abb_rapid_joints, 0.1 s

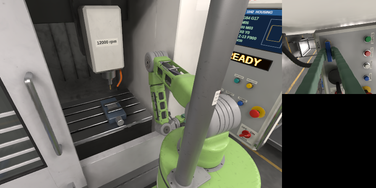R joints 7 77 129 -96 93 116, 347 -352 980, 0 -100 0, 1 0 100, 16. Torso joints 104. Camera -162 378 1596, 76 -39 -51, -46 -89 0
MoveAbsJ [6.7,77.1,129.2,-95.9,92.8,115.8], vmax, fine, tool0;
g_MoveTo 16.2;
Set_torso [103.8];

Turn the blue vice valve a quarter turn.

MoveAbsJ [6.6,76.8,129.4,-95.8,92.8,110.8], vmax, fine, tool0;
g_MoveTo 7.8;
